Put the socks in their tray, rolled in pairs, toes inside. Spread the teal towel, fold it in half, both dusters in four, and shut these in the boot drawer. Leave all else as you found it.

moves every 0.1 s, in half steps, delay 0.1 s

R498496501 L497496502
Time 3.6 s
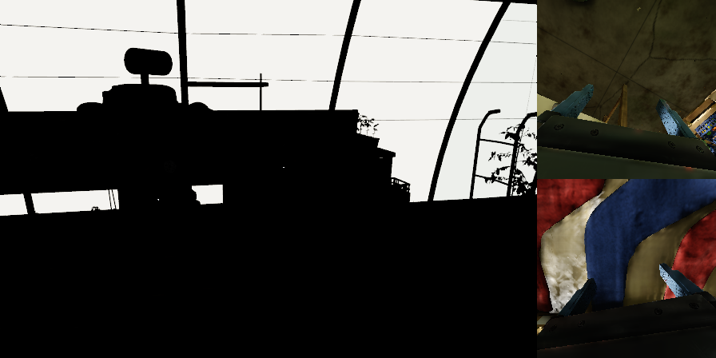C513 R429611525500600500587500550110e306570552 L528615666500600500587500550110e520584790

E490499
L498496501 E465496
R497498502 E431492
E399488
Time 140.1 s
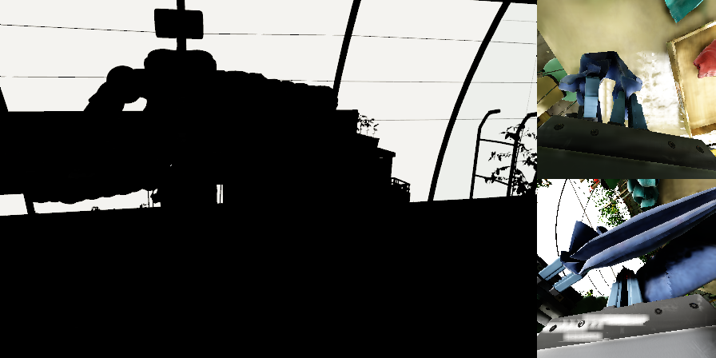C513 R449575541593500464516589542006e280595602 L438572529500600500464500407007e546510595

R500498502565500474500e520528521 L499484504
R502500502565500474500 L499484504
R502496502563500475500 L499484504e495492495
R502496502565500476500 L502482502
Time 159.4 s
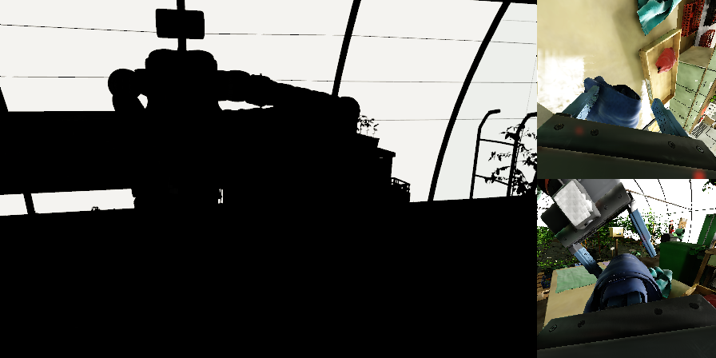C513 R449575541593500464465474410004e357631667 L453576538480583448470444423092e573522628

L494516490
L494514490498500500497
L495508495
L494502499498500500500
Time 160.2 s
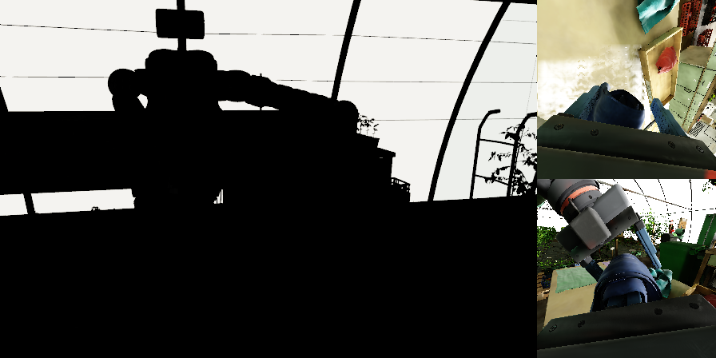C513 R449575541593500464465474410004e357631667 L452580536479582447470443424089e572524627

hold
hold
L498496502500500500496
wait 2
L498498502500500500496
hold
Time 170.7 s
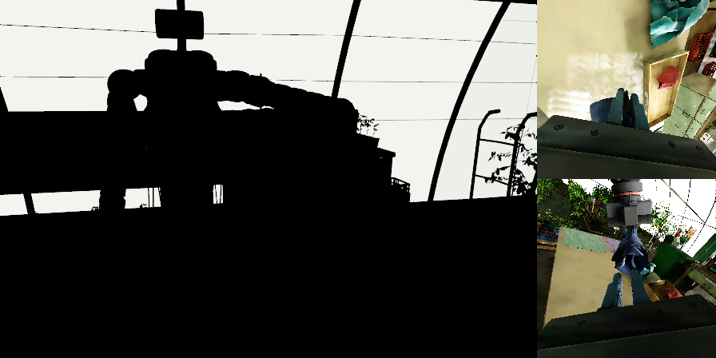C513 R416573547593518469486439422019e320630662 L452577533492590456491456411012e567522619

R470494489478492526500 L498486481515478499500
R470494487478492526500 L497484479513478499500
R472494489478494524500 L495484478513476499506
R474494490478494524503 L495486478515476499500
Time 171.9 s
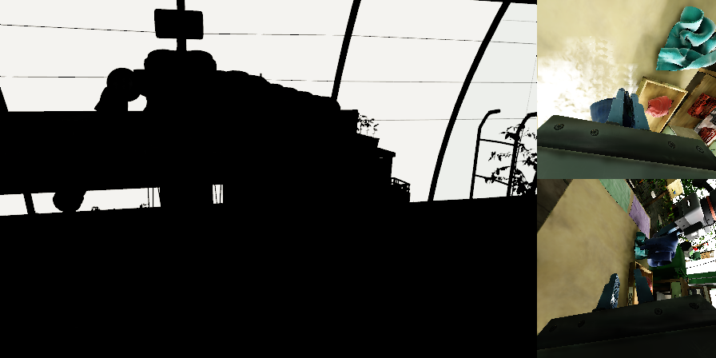C513 R399571540580553472540418459027e286614634 L449573518505599485538484409011e550520600

R478496497486480524500e468462452 L483498474508476508500e469506475
R476496497486480524500 L483498474508478508506
R478496499487478522500 L481498473508478508500
R478498499487478522504 L480500471510478508500
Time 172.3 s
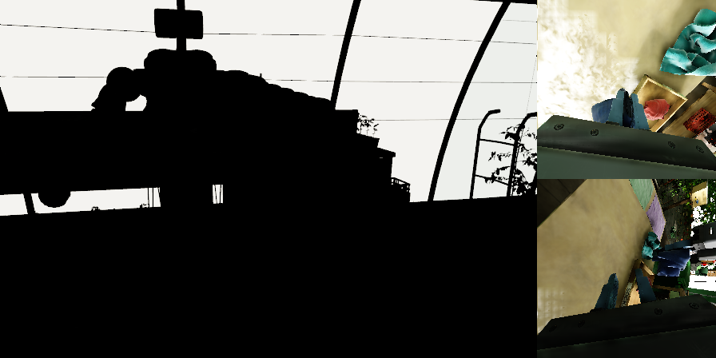C513 R393571539573564478560424477031e275604623 L445573511500600493555494417011e543522594

R478498497487480522500 L478500468510478508500
R476498497486480524500 L479500467508478508500
R478496497486480524500 L476500468508478508500
R478496497486480524504 L476498468508478508506
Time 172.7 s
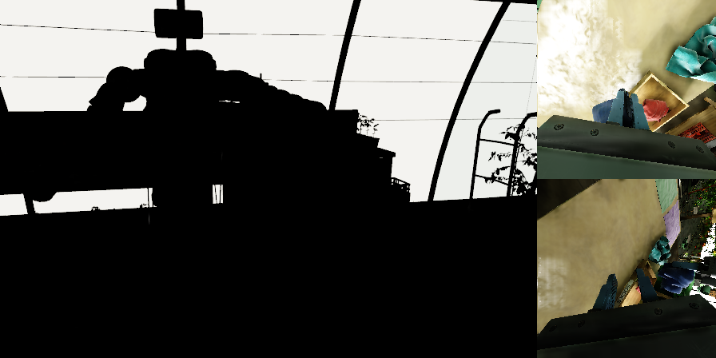C513 R388572538565574482574433494035e268595616 L440574503495600500568504427011e535524589

R480496498486478524500 L475498468508478510500
R479498495486478524500 L475500466508478510500
R480498496488480524500 L473502467510478508500
R480498496486480524504 L473500465510476508500
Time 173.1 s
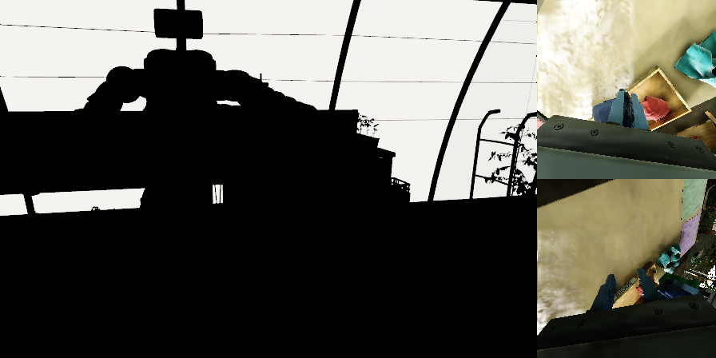C513 R384572536556581483583445510039e264589610 L435575497489599506577512437010e530526586

R482498496486480524500 L473500467508476508500
R482498498489480522500 L475500468508478508506
R482496498491476521500 L473502465506476512500e453510479
R482500498496472520500 L471504465503472515500
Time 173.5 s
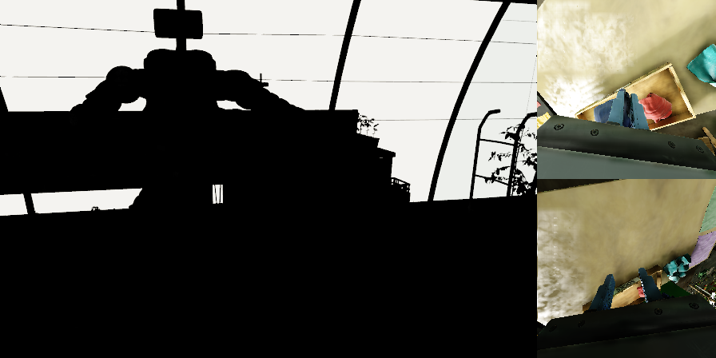C513 R379572535544588484588462528043e261581604 L429575489482598511585521453010e521528582

R484500496499472520500 L473510465501470515500
R486498497499472520503 L469516464500470516500
R486500497499470520500 L468520462500470516500
R484502496502470519504 L468522460500468516506
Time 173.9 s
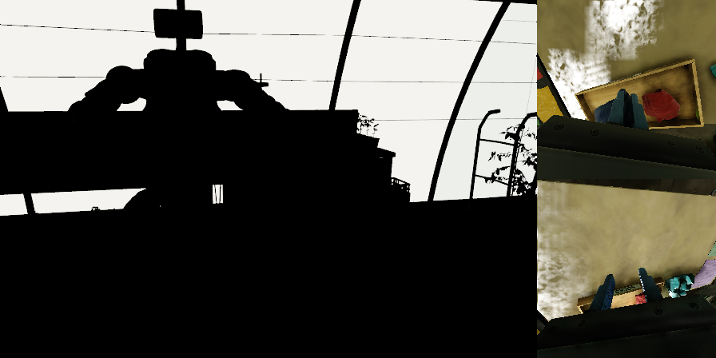C513 R376573534533594490585475546045e260575598 L422579481469595507591532472010e515532580

R483500494502470519500e500462463 L464526461501468515500
R485500495499472520500e490446461 L464530461501470515500
R485500495498472520500e489436459 L464532461500470516500
R487500495500472518500e490440461 L466534461500470516500
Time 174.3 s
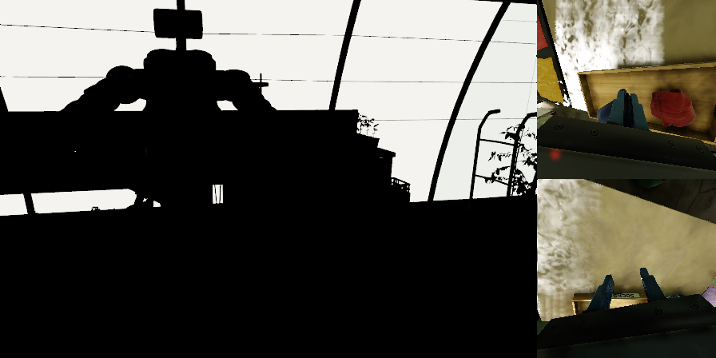C513 R372574532520598497576486564047e258566591 L414585471458591500591542493010e507538579

R487502495500470518500e496442462 L466536460501470515506
R485502493499470520504e498444463 L463536457501470515500
R487502493499472520500e504448464 L462538459499470514500
R489500493500474518500e506454466 L465536463499470514500
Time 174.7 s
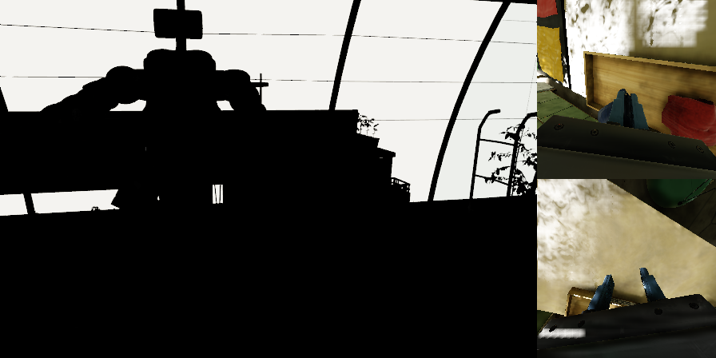C513 R369575530507600500561496579047e255553584 L406594462449586491585551513009e499544578

R495498497500484510500e505470479 L479518477500480510500
hold
hold
hold
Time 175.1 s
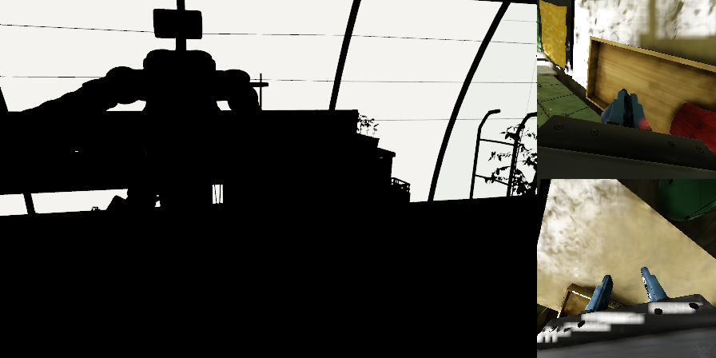C513 R368575529500600500553500584051e255545580 L402598457446583485580556523009e494548578

hold
L502498502
hold
hold
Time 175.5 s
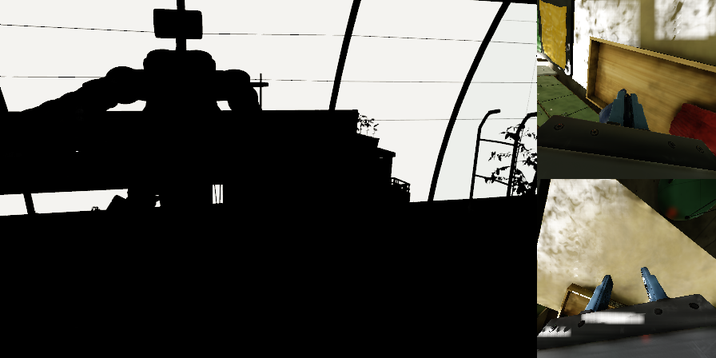C513 R368575529500600500554500584051e255546580 L402598457446583485580556523009e493548578

R502496502
hold
hold
R503496503 L503494503
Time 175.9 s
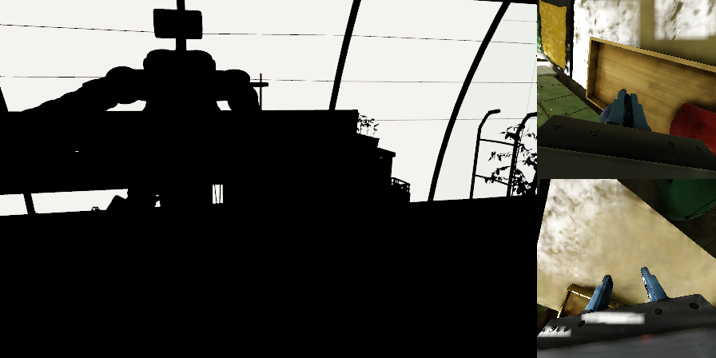C513 R368575529500600500554500584051e255546580 L402598457446583485580556523009e493548578

R505496503 L505494503
hold
hold
hold
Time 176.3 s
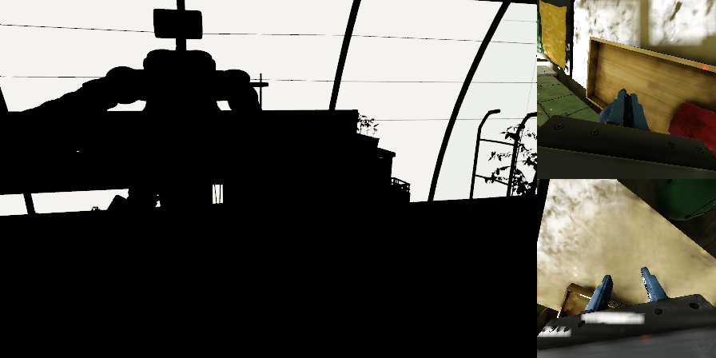C513 R368575529500600500554500584051e255546580 L403598458446583485580556523009e494548578

hold
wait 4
L499510504
L495526503500500498500
L493534505
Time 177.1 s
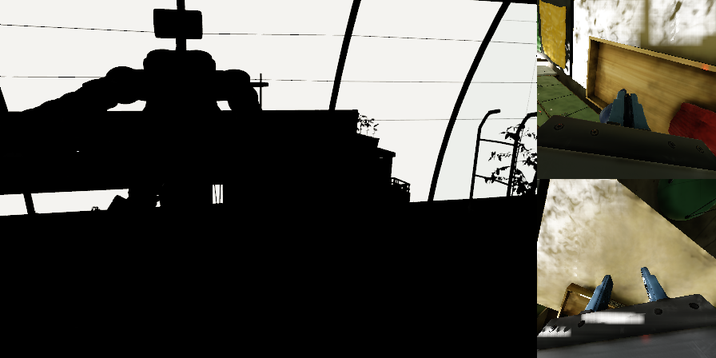C513 R368575529500600500554500584051e255546580 L403599458446583485580556523009e493549578

L491530504
L493528505
L493524505498500498500e463500492
L495522503
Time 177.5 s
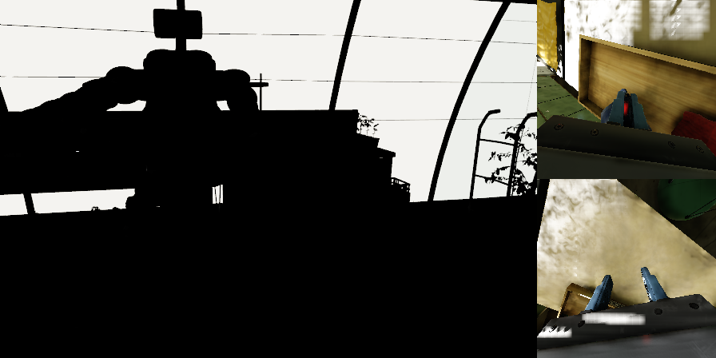C513 R368575529500600500554500584051e255546580 L401606458447584486580555523009e490551578

L495518503
L493520505
L491516502
L491514502500500498500
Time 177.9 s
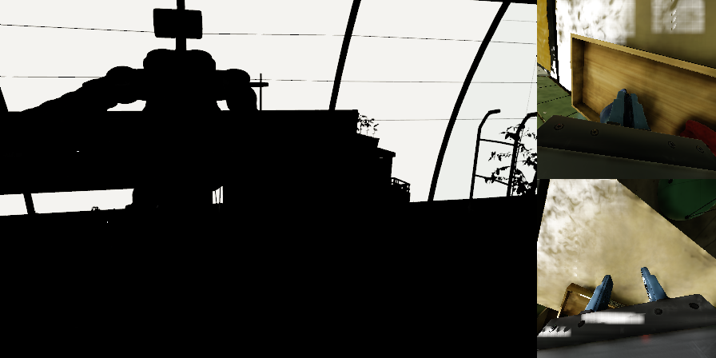C513 R368575529500600500554500584051e255546580 L399612458448584485581554522009e488552578

L491514502
L491512502
L493510503
L495504503
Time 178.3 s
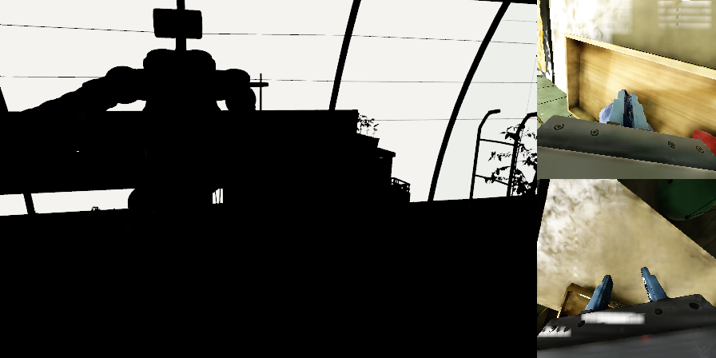C513 R368575529500600500554500584051e256546580 L397616458449585486582553522009e484554578

hold
hold
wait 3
L502496502500500500509
hold
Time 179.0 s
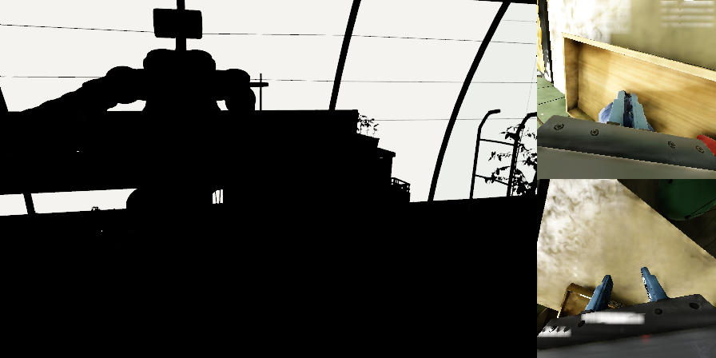C513 R368575529500600500554500584051e256546580 L396617458449585486582553522009e483554578

L502494502500500500510
L502494502500500500507
hold
hold
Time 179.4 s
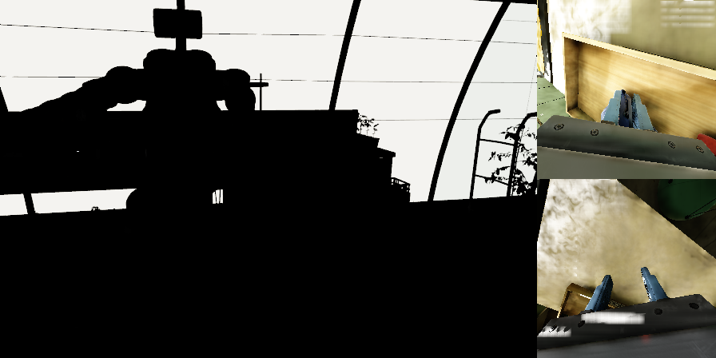C513 R368575529500600500554500584051e256546580 L396616457449585486582553522017e483554578

hold
hold
L501496504500500500509
hold
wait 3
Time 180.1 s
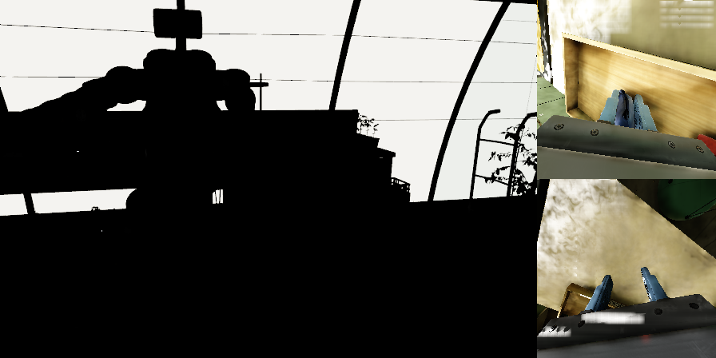C513 R368575529500600500554500584051e256546580 L396617458449585486582553522026e483554578

hold
hold
hold
hold
L502494502
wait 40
L501496506
L500496508
L499496514
L498494520
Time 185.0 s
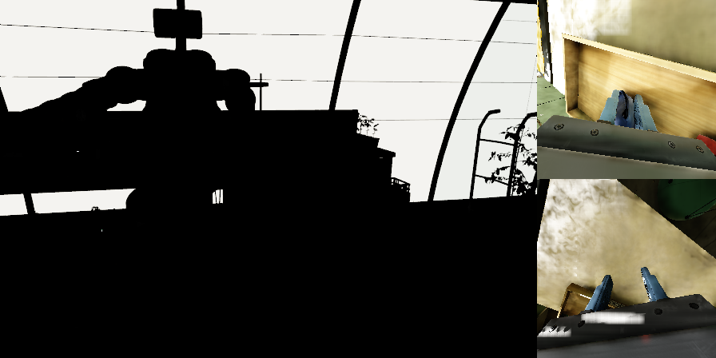C513 R368575529500600500554500584051e256546580 L396616458449585486582553522026e483554578

L496494526
L498496526
L498496526500500500503
L497494522
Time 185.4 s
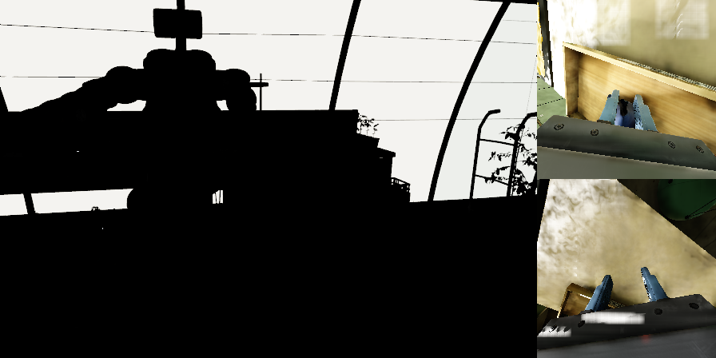C513 R368575529500600500554500584051e256546580 L395616463449585486582553522026e489556581

L498486518500500498504
L503478515501500494500e494482488
L509462516502500490500
L513446515503500488500
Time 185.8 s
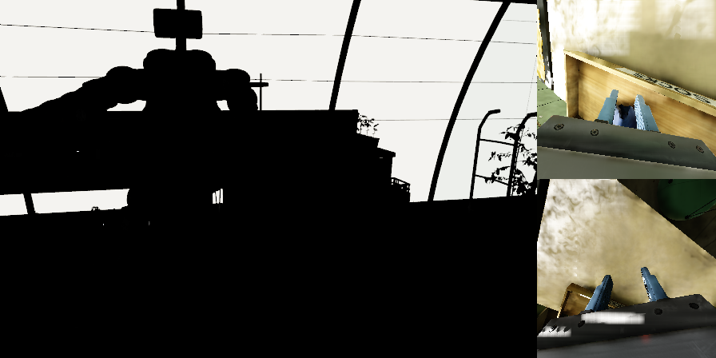C513 R368575529501600500554500584051e256546580 L395614466452586486583550523030e492553580

L515436516504500491504
L520436513504500491500
L528442512503500488503
L535444510503502486500
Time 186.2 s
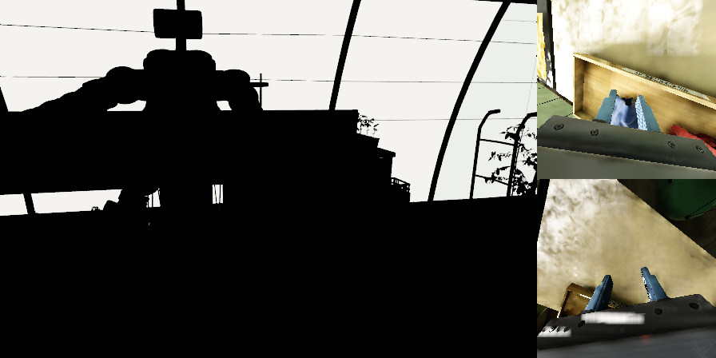C513 R368575529500600500554500584051e256546580 L398603469457590488586544524034e496548579

L549450511505502487503e511460488
L562450514505504487500
L577452515503504486503
L586450517503504486500
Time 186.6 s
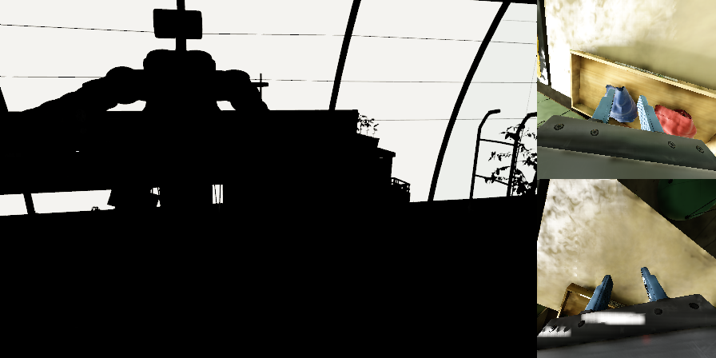C513 R368575529501600500554500584051e256546580 L410591471468594491591533523043e506538578

L590456518503502486504
L594458519503502486500e539468507
L592466519505504487503e536466506
L593470517505504487500
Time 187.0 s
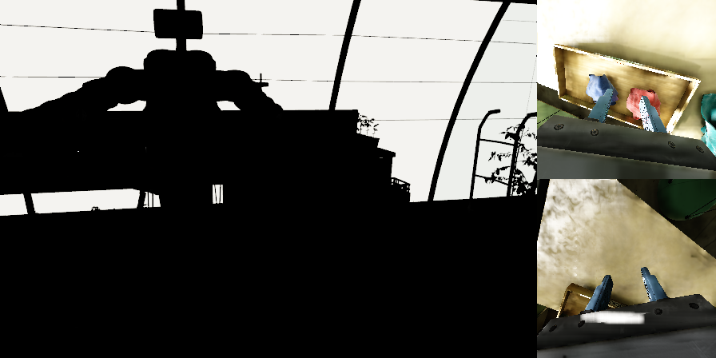C513 R368575529500600500554500584051e255546580 L429583474477597494595524522050e518531581

L582478517503502488500
L583482515502500490500
L579486514502500492503
L579486514502500492500e526486512
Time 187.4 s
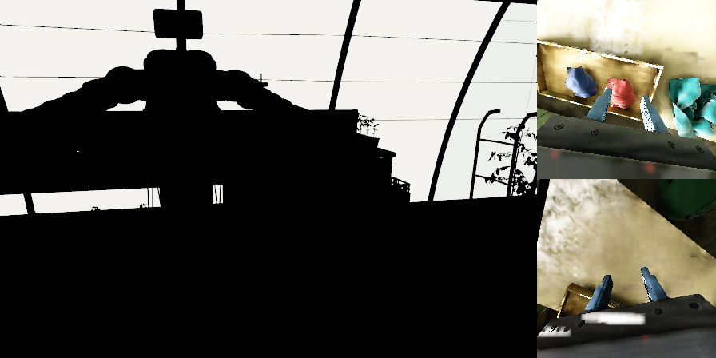C513 R368575529500600500554500584051e255546580 L446579477485599496596516521053e528528585

L579486512502500492500e524484512
L577486511501500494500e522490511
L577492513503500495500e520494511
L579492512502500492500e520492511
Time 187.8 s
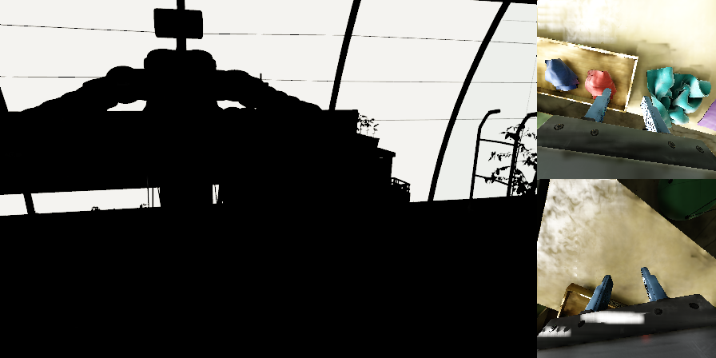C513 R368575529500600500554500584051e255545580 L461577479489599497597511522053e534525589

L578490509502500492504e516492510
L577490511501500494500e518494512
L577490511501500494505e518492512
L580492510502500492500e516492512
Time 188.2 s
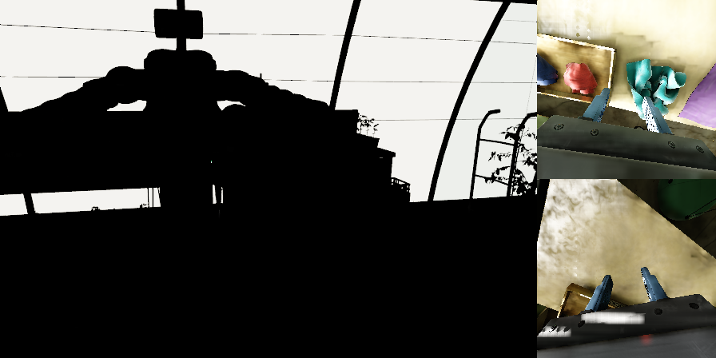C513 R368575529500600500554500584051e255545580 L479576481494600499597506522058e544522595

L578494509502500492500e512494509
L580496510501500494500e514492509
L562496508501500496500e507498506
L532496505
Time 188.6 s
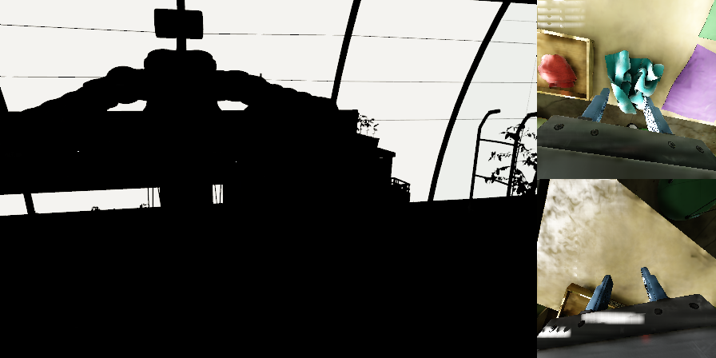C513 R368575529500600500554500584051e255546580 L496575482499600500598501522058e549519599

hold
hold
hold
hold
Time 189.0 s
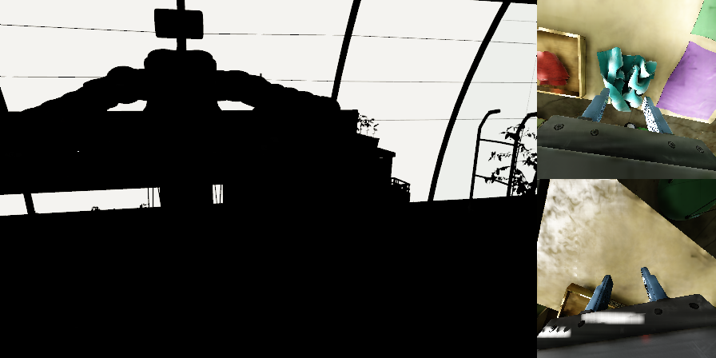C513 R368575529500600500554500584051e255546580 L497575482500600500598500522058e549519599

L502498502
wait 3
R523498491500484502497 L517494522499496504500
R545498482500470502500e549502458 L534490540496494507500
R559498476500464502500e554496451 L546490549495492511500
